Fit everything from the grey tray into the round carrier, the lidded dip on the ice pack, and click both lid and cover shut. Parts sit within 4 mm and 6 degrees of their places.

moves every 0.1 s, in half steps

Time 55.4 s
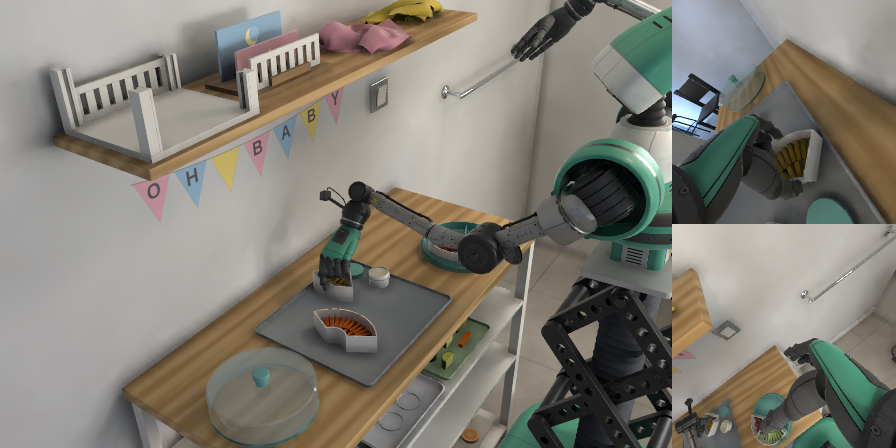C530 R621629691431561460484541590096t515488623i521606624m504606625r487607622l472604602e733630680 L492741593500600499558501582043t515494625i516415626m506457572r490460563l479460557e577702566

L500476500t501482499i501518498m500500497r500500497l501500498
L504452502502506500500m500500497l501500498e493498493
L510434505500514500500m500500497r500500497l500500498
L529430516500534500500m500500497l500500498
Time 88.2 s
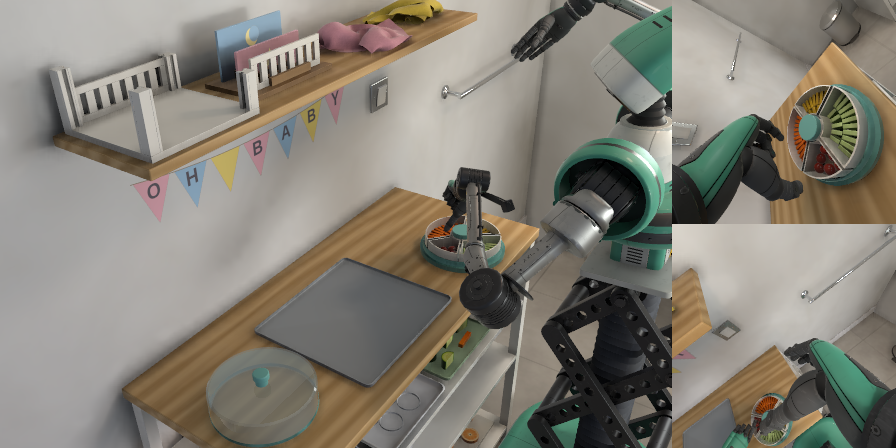C530 R621629691431561460483541590096t515488623i521606624m504606625r487607622l472604602e733630680 L568720627462590519462504408046t515495624i515411625m506457573r490459562l478460556e570698513

L415498399500480504500m500500501r500500502
L415500401500480504500r500500502l501500502
L413502401501480506500
L413502399499478506500r500501501
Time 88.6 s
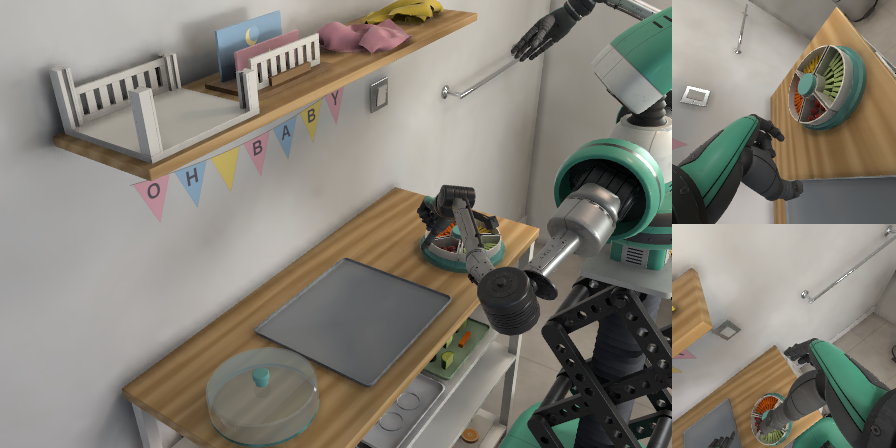C530 R621629691431561460483541590096t515488623i521606624m504606625r487607622l472604602e733630680 L547719603455588514477503403045t515495624i515412625m506457574r490459565l479461559e574680491

L413502399499478506500r500501501
L413502399499478506500
L413502401499478506500e517338483
L413500401499480506500e522374496
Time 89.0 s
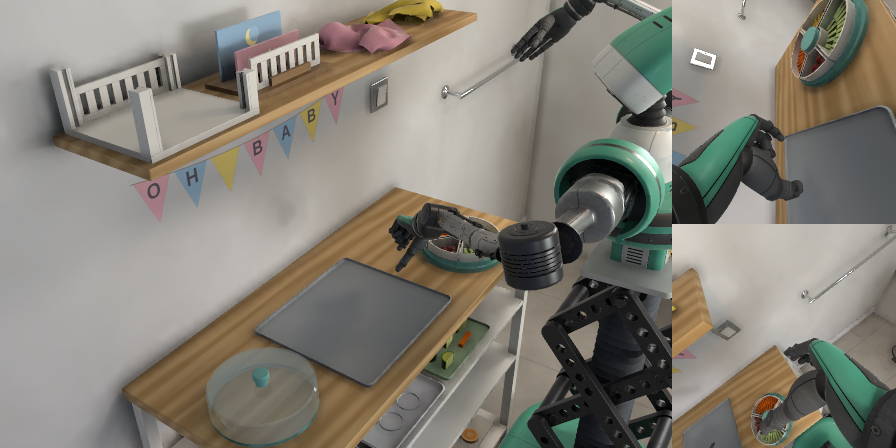C530 R621628691431561460483540590096t515488623i521606624m504606625r487607622l472604602e733630680 L529719582450586506491502400045t515495624i515412625m506457574r490460566l479460559e577648481

L411500399499480506500
L411502397498478504500
L413500399498478504500
L422500410499480506500e505456514
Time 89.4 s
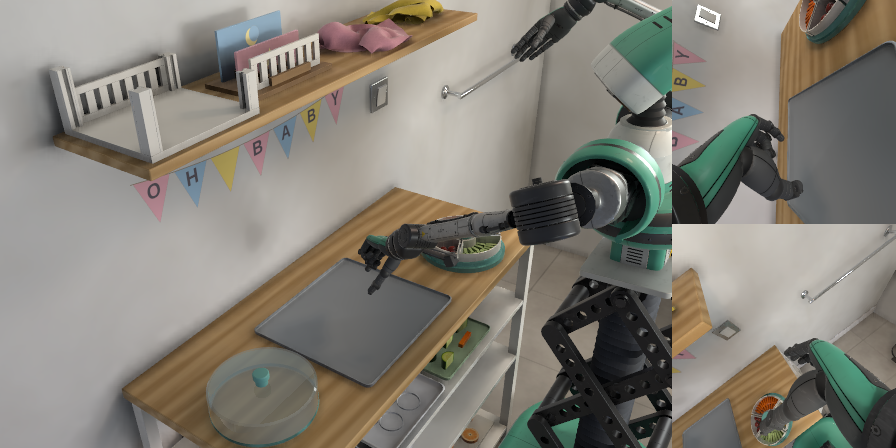C530 R621629691431561460484541590096t515488623i521606624m504606625r487607622l472604602e733630680 L511719560447585498506502400045t515495624i515412625m506457574r490460566l479460559e580631483

L431498424499484506500e509508489
L436500427498486504500e515544469
L429500420498484504500e512554471
L418500407498482504500e504548482
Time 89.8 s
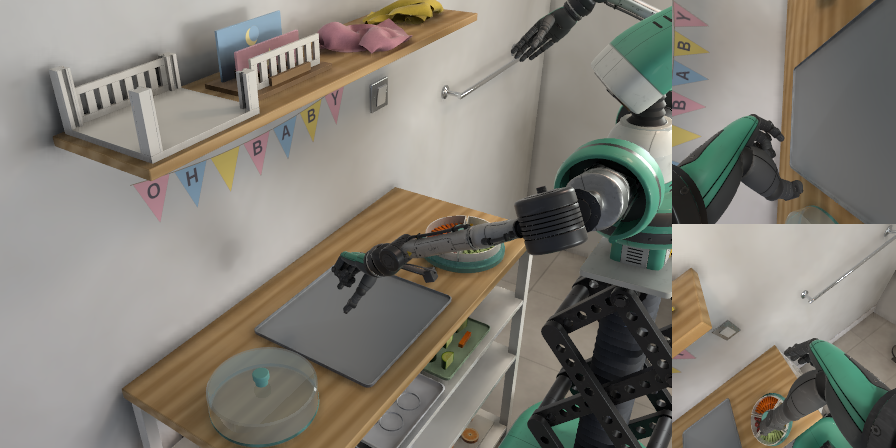C530 R621629691431561460483541590096t515488623i521606624m504606625r487607622l472604602e733630680 L496719544445583491518501402045t515495624i515412625m506457574r490460566l479460559e582636480

L413500401498480504500
L413500401497480506500
L416500403497480506500
L418500405497482506500
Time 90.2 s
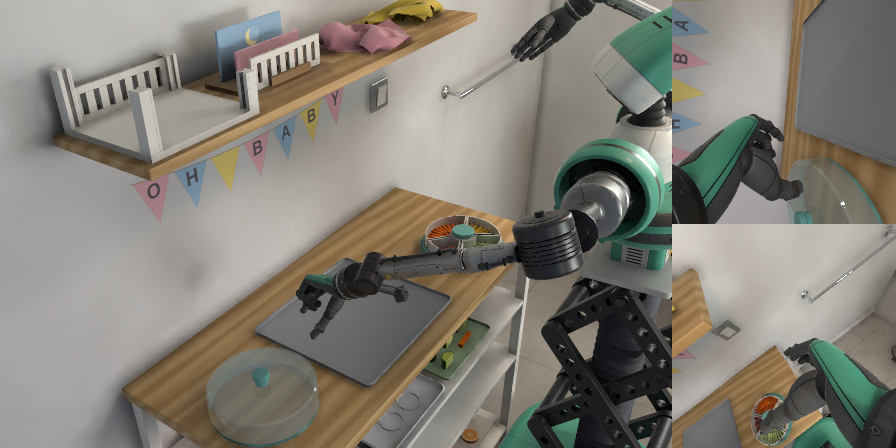C530 R621629691431561460484541590096t515488623i521606624m504606625r487607622l472604602e733630680 L478719523444581482532501405045t515495624i515412625m506457574r490460566l479460559e581645478

L424500412496484504500
L431502422496488504500
L440506433498492504500
L451510444498494502500
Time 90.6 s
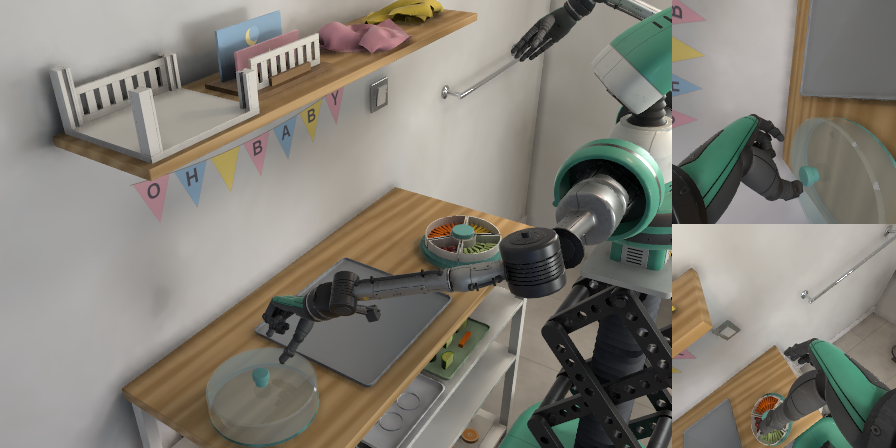C530 R621628691431561460484540590096t515488623i521606624m504606625r487607622l472604602e733630680 L464720506444579476540500408045t515495624i515412625m506457574r490460566l479460559e577655481

L462514459
L473518470
L487518483
L495514492
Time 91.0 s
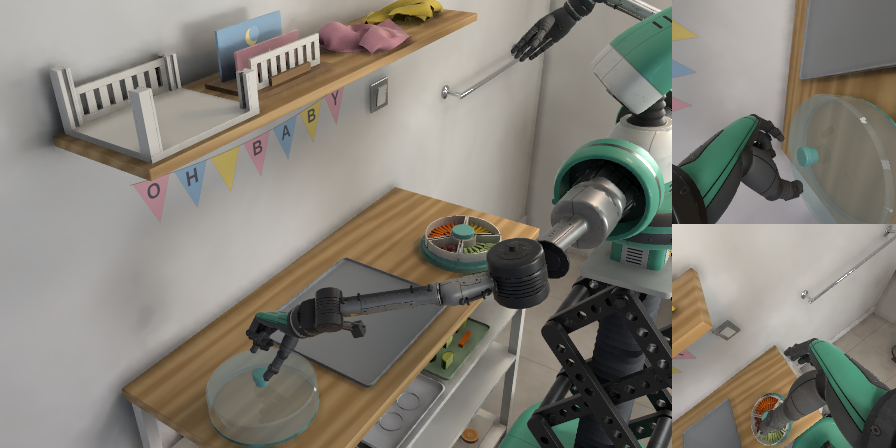C530 R621629691431561460484541590096t515488623i521606624m504606625r487607622l472604602e733630680 L458723499444579475541500409045t515495624i515412625m506457574r490460566l479460559e573663485

L500508498
L500502500
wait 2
L500500500
L500504500t500494500i500506500
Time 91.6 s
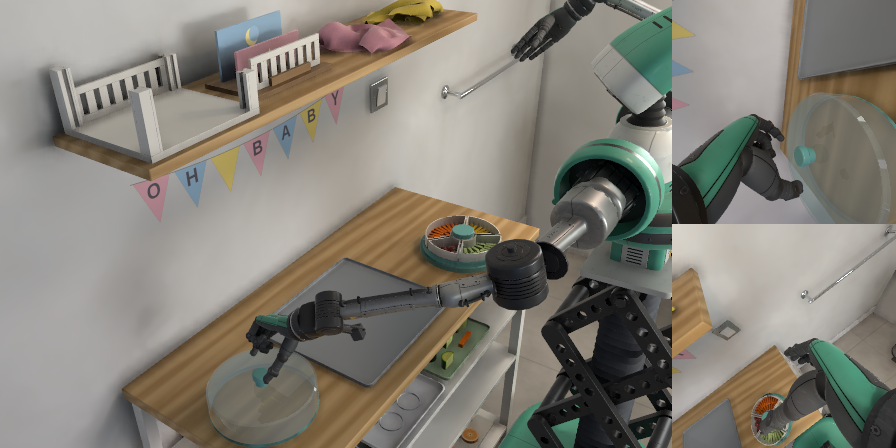C530 R621629691431561460484541590096t515488623i521606624m504606625r487607622l472604602e733630680 L458724499444579474541500409045t515495624i515412625m506457574r490460566l479460559e573663485

L500508500t500489500i500511500
L500512500t500489500i501511500m500500499r500500499l500500499
L500514500500498500500t499500500i500501500m500500501r499500500l500501500
L500514500t500498500i500501500m500500501
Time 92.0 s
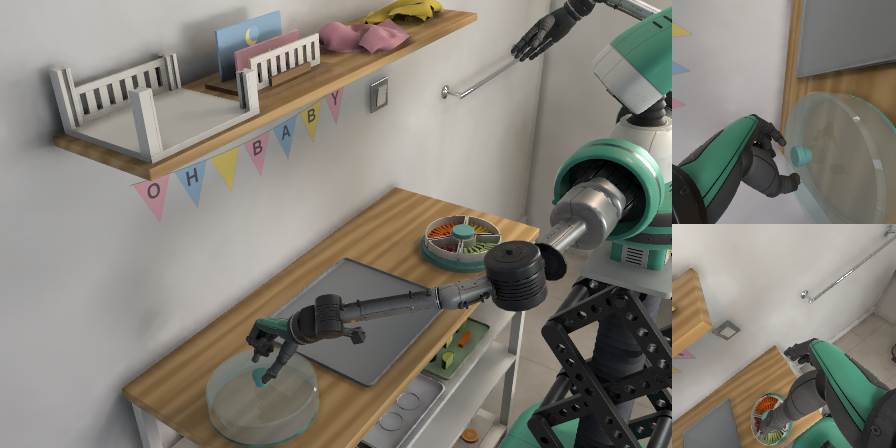C530 R621629691431561460484541590096t515488623i521606624m504606625r487607622l472604602e733630680 L458727499444579474542500409030t515485624i516423625m506457574r490460565l479461559e573665486

L500512500t501490499i501513498m500500499r500500499
L500512500t502473494i503529493m500500497r500500497l500500498
L500512500t500499500i500499500m500499500r500500501l500499500
L500514500t499509501i498488502m500500501l500500501
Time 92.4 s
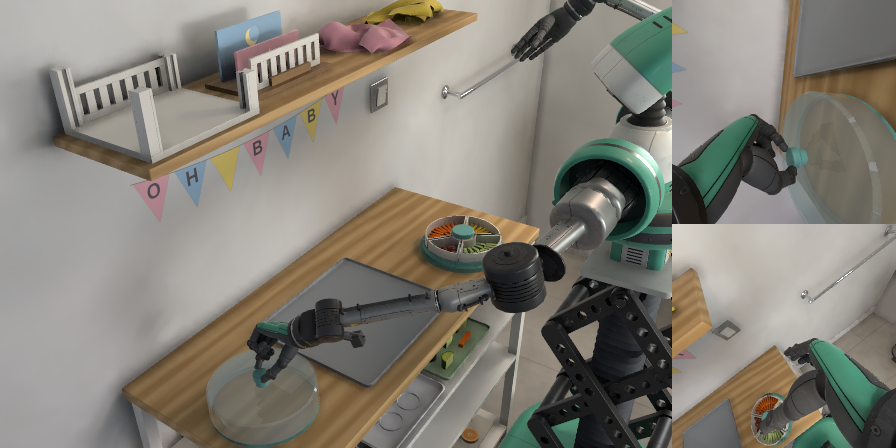C530 R621629691431561460484541590096t515488623i521606624m504606625r487607622l472604602e733630680 L458729499444579474542500409014t515474623i516434624m506456572r490460564l478461558e572666486

L500516500t499511502i498485502m500500502r500500502
Li499494501
Lt500502500i500499500
Lt500499500i500502500
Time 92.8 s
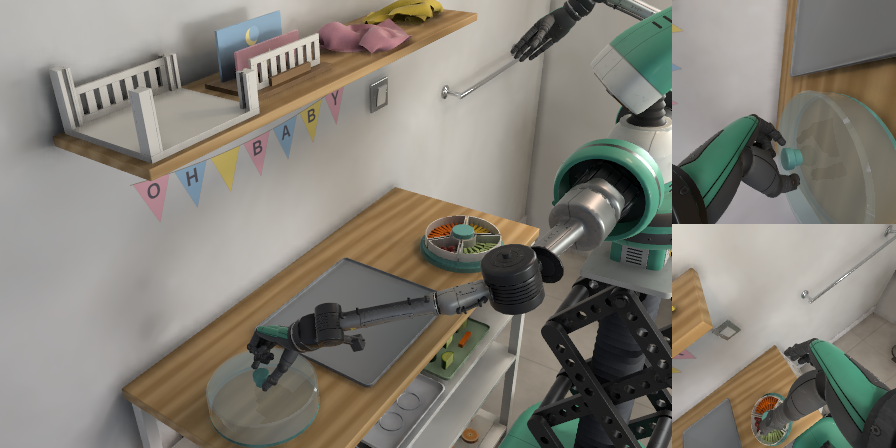C530 R620629691431561460484541590096t515488623i521606624m504606625r487607622l472604602e733630680 L458731499444579474542500409031t514485625i515421626m506457574r490460566l478461560e572667487

hold
L500500500
hold
hold
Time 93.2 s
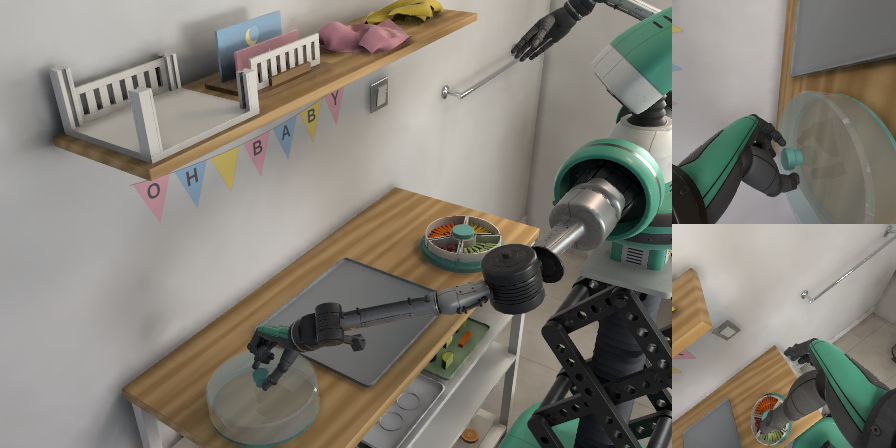C530 R621629691431561460484541590096t515488623i521606624m504606625r487607622l472604602e733630680 L458731499444579474542500409029t515484625i515422626m506457574r490460566l478461560e572667487

hold
Lt500497500i500504500
L502500498t500491500i500510500
Lt500488500i500514500
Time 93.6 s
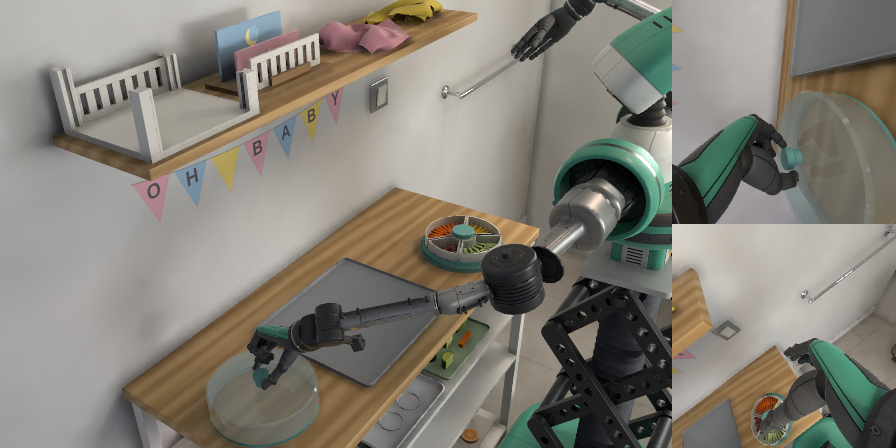C530 R621629691431561460484541590096t515488623i521606624m504606625r487607622l472604602e733630680 L458731499444579474542500409021t515478625i515429626m506457574r490460566l478461560e572667487

Lt501488500i501513500
Lt500498499i500504499
Lt502486496i503516495m500500498r500499499l501499498
Lt503471489i505530487m500500497r500500497
Lt504461483i507538481l501500497
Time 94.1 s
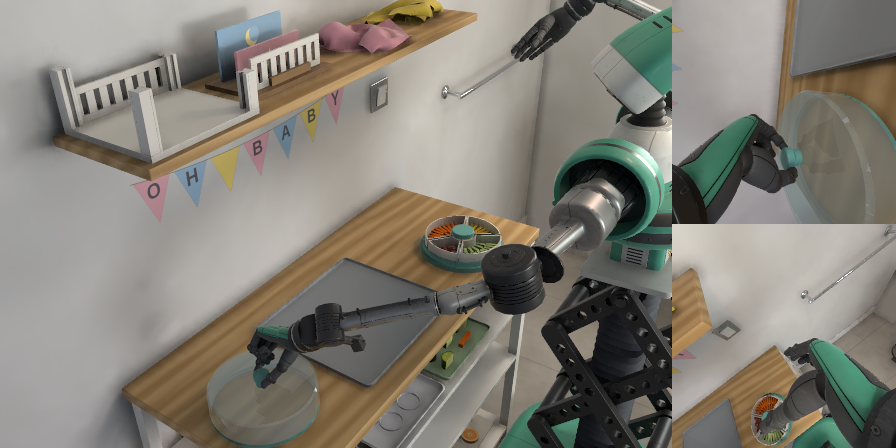C530 R621629691431561460484541590096t515488623i521606624m504606625r487607622l472604602e733630680 L458731499444579474542500409015t515475624i516433626m506456573r490460565l479460558e572667487

Li506537482m500500497r500500497l501500497
Lt504461483i506538481m500500497r500500497
Li506538482m500500497r500500497l500500498
Lm500500497r500500497l500500498
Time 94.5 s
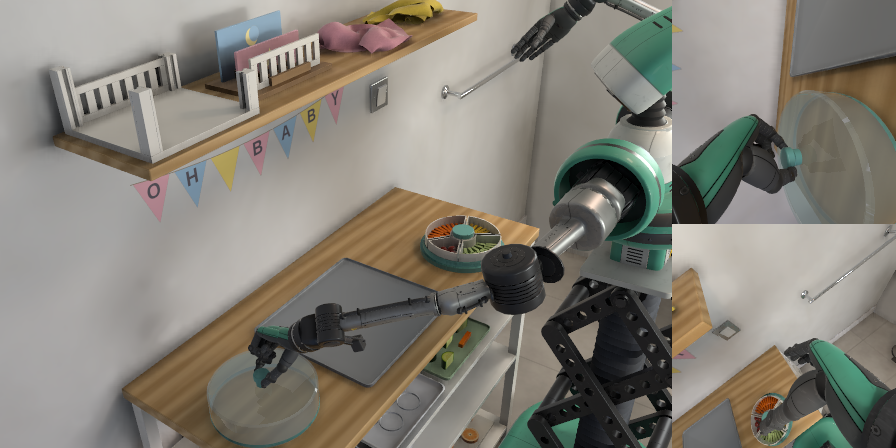C530 R621629691431561460484541590096t515488623i521606624m504606625r487607622l472604602e733630680 L458731499444579474542500409014t515474624i516433626m506456568r490460560l479461555e572667487

hold
Lm500500497r500499497l500499498
hold
Lm500500497r500499498l500499498
L500498500
L500490500
